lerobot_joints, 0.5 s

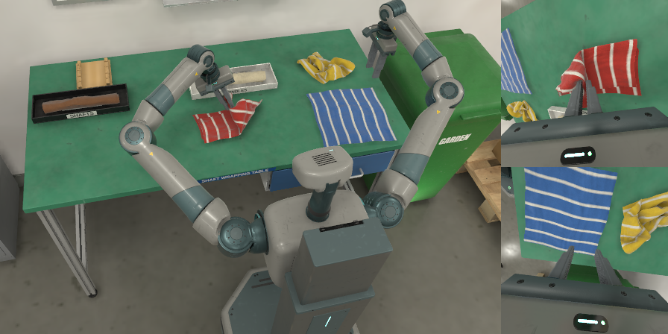R joints 130 44 -110 67 -67 108 -69, 640 -429 1020, 0 0 -100, 100 1 0, 50. L joints 108 38 -80 89 -63 92 -122, 619 141 958, 1 -37 -93, 0 93 -37, 9. Torso joints 443. Base. Camera -575 408 2195, 58 -18 -80, -23 -97 5
{"right_j1.pos": 130.0, "right_j2.pos": 44.0, "right_j3.pos": -110.4, "right_j4.pos": 66.7, "right_j5.pos": -67.5, "right_j6.pos": 108.3, "right_j7.pos": -69.1, "right_grip.pos": 39, "left_j1.pos": 107.9, "left_j2.pos": 37.9, "left_j3.pos": -80.0, "left_j4.pos": 89.3, "left_j5.pos": -63.5, "left_j6.pos": 92.0, "left_j7.pos": -122.0, "left_grip.pos": 7, "t1.pos": 443.2, "forward.pos": 0.0, "left.pos": 0.0, "turn_left.pos": 0.0}

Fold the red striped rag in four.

{"right_j1.pos": 130.0, "right_j2.pos": 44.0, "right_j3.pos": -110.4, "right_j4.pos": 66.7, "right_j5.pos": -67.5, "right_j6.pos": 108.3, "right_j7.pos": -69.1, "right_grip.pos": 39, "left_j1.pos": 101.6, "left_j2.pos": 45.9, "left_j3.pos": -76.5, "left_j4.pos": 92.0, "left_j5.pos": -60.7, "left_j6.pos": 86.5, "left_j7.pos": -127.6, "left_grip.pos": 4, "t1.pos": 443.3, "forward.pos": 0.1, "left.pos": 0.2, "turn_left.pos": 0.0}
